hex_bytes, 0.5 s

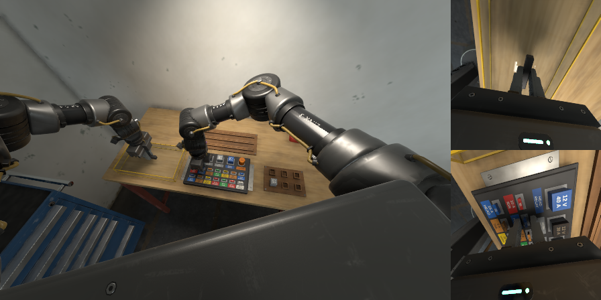R -110 641 334, 0 100 0, 16 0 99, 20. L -371 621 385, 0 100 0, 16 0 99, 13. Base. Head -14 56. Camera 656, 0 83 56, 100 0 0

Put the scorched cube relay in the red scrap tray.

7E7843668800800800A30800800800800800800FFF800800800800800
